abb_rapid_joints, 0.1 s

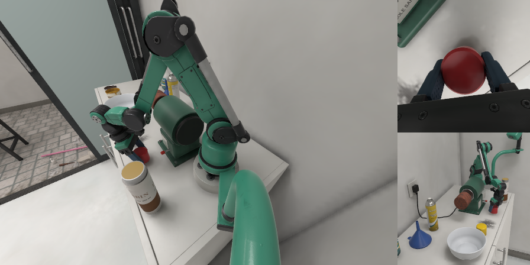R joints -1 32 148 -4 107 -12, 259 -7 33, -30 -7 -95, -22 98 0, 45. Camera 14 257 395, 12 -75 -65, -99 -16 0
MoveAbsJ [-0.9,32.3,148.0,-3.9,107.4,-12.4], vmax, fine, tool0;
g_MoveTo 45.4;

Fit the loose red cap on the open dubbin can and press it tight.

MoveAbsJ [-1.1,22.5,137.1,-3.8,107.4,-12.2], vmax, fine, tool0;
g_MoveTo 35.4;
